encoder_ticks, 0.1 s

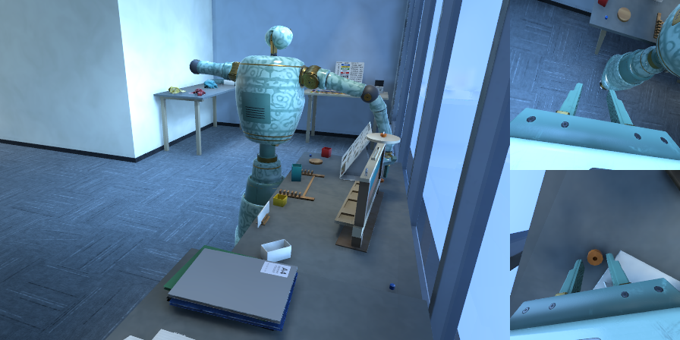R joints 30 82 -99 65 142 -28 86, 152 -659 36, 0 0 -100, -82 58 0, 42. L joints 61 96 -60 127 138 -81 -31, 321 334 381, 7 -47 -88, -98 -17 2, 45. Torso joints 407. Base. Camera -1809 -906 744, 82 45 -35, 49 -87 2
2390,2979,917,2785,3664,1732,3029,42,2747,3145,1365,3488,3615,1122,1700,45,407,0,0,2048

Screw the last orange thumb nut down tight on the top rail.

2362,2940,932,2733,3709,1730,2989,42,2747,3145,1364,3488,3615,1122,1700,45,407,0,0,2048
